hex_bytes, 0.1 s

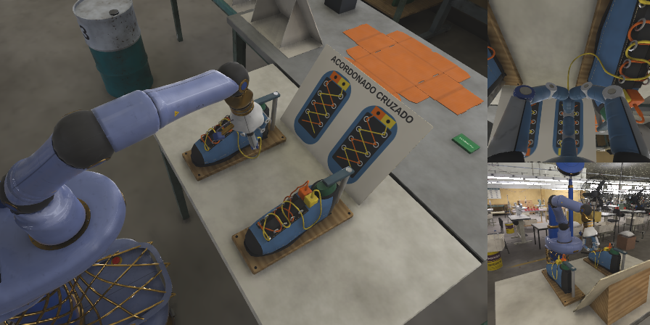R 32 696 624, 22 96 18, -13 -16 98, 0, tips 0 -9 133, 8 5 133, -5 3 131. Base. Camera 856, 0 79 61, 100 0 0

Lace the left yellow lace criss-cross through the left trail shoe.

8527AB9448217FF84DFFF800800800800800800800800800800800800
